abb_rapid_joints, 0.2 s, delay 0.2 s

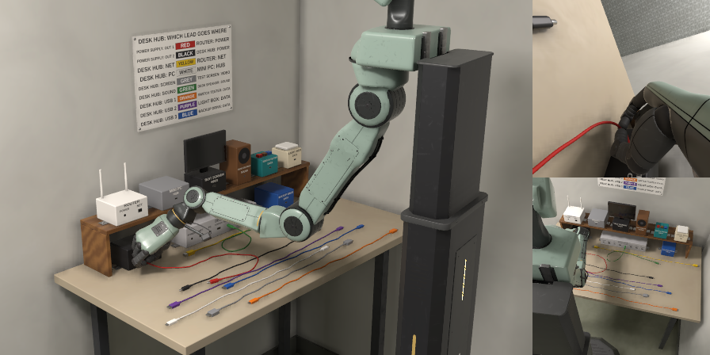R joints -7 24 72 35 -59 -96, 746 180 806, 56 -5 -82, 11 99 2, 0, tips 24 46 128, 26 64 130, 8 54 76, -14 51 67. Torso joints 644. Base. Camera -764 1601 1760, 56 -76 -32, -81 -59 0
MoveAbsJ [-6.9,24.1,72.0,35.2,-59.3,-96.2], vmax, fine, tool0;
g_MoveTo 0.0;
Set_thumb [23.9,46.4,127.7];
Set_index [25.8,64.2,129.7];
Set_middle [8.5,54.3,75.6];
Set_ring [-13.7,51.5,67.0];
Set_torso [644.4];
Set_base [0.0,0.0,0.0];

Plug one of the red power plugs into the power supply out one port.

MoveAbsJ [-6.9,24.1,72.8,34.6,-59.5,-95.7], vmax, fine, tool0;
Set_thumb [23.4,51.4,125.7];
Set_index [26.3,60.3,127.7];
Set_middle [8.5,53.3,79.1];
Set_ring [-13.7,50.5,70.0];
